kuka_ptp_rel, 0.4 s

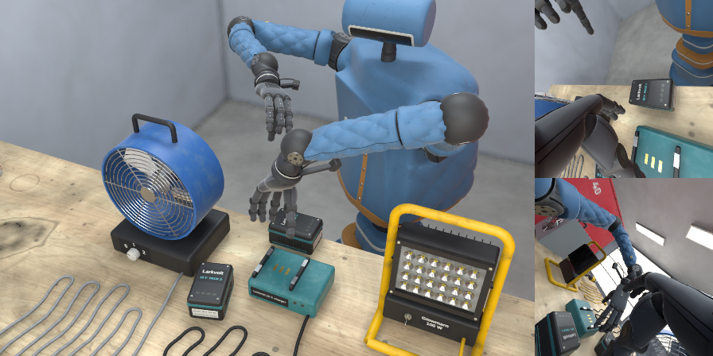R joints 107 36 -87 126 -121 20 -150, 411 86 237, 29 61 -73, -2 77 64, 96, tips 17 -11 122, 29 104 124, 6 105 125, -18 105 121. L joints -21 134 26 111 -48 48 124, 483 292 136, 19 33 -92, -14 94 31, 96, tips 16 11 122, 29 -105 124, 6 -105 125, -18 -105 121. Torso joints 307. Camera 778 1162 943, -24 -77 -60, -95 32 -3

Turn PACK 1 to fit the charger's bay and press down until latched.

R: PTP_REL {A1 0.08, A2 -0.02, A3 0.02, A4 0.00, A5 0.05, A6 0.04, A7 0.02}
L: PTP_REL {A1 -11.02, A2 2.70, A3 10.89, A4 -3.50, A5 8.85, A6 16.26, A7 -20.75}
